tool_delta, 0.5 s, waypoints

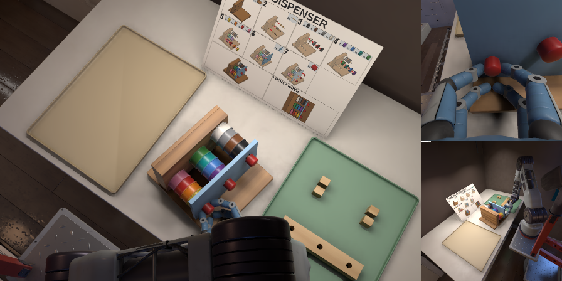R -8 1077 232, -62 46 64, 72 0 69, 22, tips 18 -18 146, 18 20 147, -18 9 144, -18 -9 144. Base. Camera 1124, -1 93 37, 100 1 0

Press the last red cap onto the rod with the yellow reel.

R497501478500500500539t500480500i500520500m500529502r500472502 B500500500
